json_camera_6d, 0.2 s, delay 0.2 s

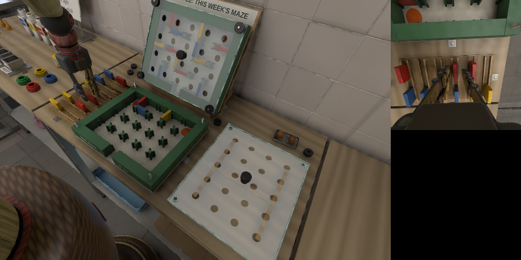R -423 -145 804, -5 66 75, -57 60 -56, 30. Base. Camera 1453, 5 -65 -76
{"arm": {"position": [-0.423, -0.145, 0.804], "rotation": [0.822, 0.453, -0.345, -0.567, 0.600, -0.564], "gripper": 0.030}, "base": [0.000, 0.000, 0.000]}

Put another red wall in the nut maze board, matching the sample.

{"arm": {"position": [-0.423, -0.145, 0.804], "rotation": [0.822, 0.454, -0.344, -0.567, 0.600, -0.564], "gripper": 0.008}, "base": [0.000, 0.000, 0.000]}
